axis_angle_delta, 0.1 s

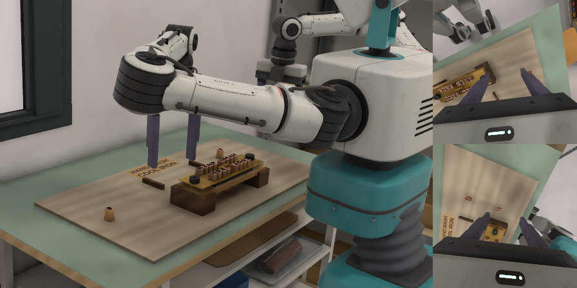R 424 -185 161, 0 1 -100, -96 -28 0, 86. L 390 246 163, 1 -1 -100, 18 98 0, 90. Base. Camera -451 1110 615, 61 -73 -32, -75 -66 8

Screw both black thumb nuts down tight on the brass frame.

right position: 0.1 -1.2 0.3; rotation: -0.31 0.04 -0.95 1.6; gripper: 9.0
left position: -0.2 1.2 0.2; rotation: 0.26 0.21 0.94 2.1
base: 0.0 0.0 0.0
